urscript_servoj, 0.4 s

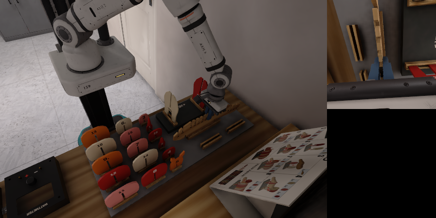R joints -37 54 89 0 37 128, 533 363 866, 0 0 -100, -100 1 0, 6. Torso joints 591. Base. Camera 853 -107 1495, -55 38 -74, 55 84 3
servoj([-0.6541, 0.9436, 1.5618, 0.0047, 0.6383, 2.2343])
rq_move(242)
set_torso([0.591])
set_base([0.000, 0.000, 0.0000])

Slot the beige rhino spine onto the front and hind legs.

servoj([-0.6582, 0.8259, 1.5888, 0.0044, 0.7276, 2.2390])
rq_move(254)
